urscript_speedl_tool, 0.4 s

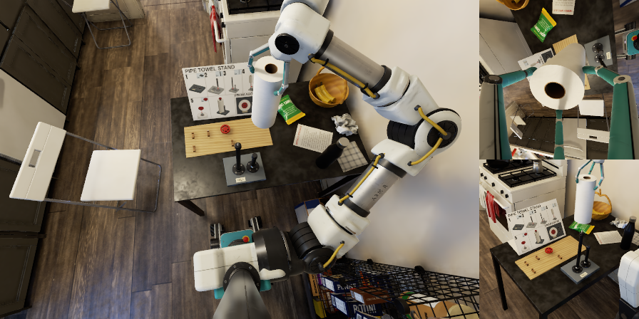R 99 524 509, -9 95 30, -67 16 -72, 104, tips 0 -57 199, 53 30 200, -49 29 200. Camera 1075, 0 93 37, 100 0 0

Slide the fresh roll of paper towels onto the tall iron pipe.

speedl(in_tool([-0.015, 0.204, -0.149, -0.07, -0.03, -0.16]), a=5)
rq_move(125)
set_thumb([0.000, 0.000, 0.000])
set_index([0.000, 0.000, 0.000])
set_middle([0.001, 0.004, 0.002])
